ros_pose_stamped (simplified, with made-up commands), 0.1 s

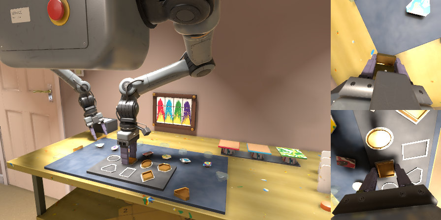R 272 32 39, 0 0 -100, -100 -1 0, 51. L 483 344 29, 9 -32 -94, -79 55 -26, 51. Base. Camera -350 -341 387, 92 33 -20, 34 -94 2
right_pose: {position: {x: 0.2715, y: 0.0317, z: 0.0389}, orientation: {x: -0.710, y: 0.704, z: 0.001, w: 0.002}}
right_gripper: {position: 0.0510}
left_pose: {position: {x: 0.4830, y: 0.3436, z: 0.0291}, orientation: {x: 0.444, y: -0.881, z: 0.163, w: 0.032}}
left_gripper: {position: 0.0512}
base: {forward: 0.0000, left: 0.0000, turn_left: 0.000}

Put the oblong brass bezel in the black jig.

right_pose: {position: {x: 0.2704, y: 0.0298, z: 0.0499}, orientation: {x: -0.707, y: 0.707, z: 0.001, w: 0.002}}
right_gripper: {position: 0.0610}
left_pose: {position: {x: 0.4818, y: 0.3416, z: 0.0401}, orientation: {x: 0.448, y: -0.879, z: 0.164, w: 0.031}}
left_gripper: {position: 0.0452}
base: {forward: 0.0000, left: 0.0001, turn_left: 0.000}
